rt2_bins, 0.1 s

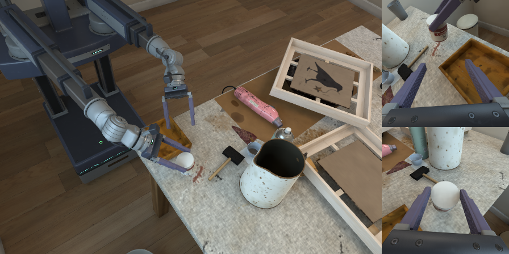R 827 82 110, 60 64 -48, 71 -70 -6, 59. L 694 158 96, 77 -34 -54, -55 -79 -29, 80. Camera 1154 -192 873, -45 39 -81, 57 82 8

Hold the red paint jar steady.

0 118 130 129 138 139 128 98 132 126 123 132 133 127 0
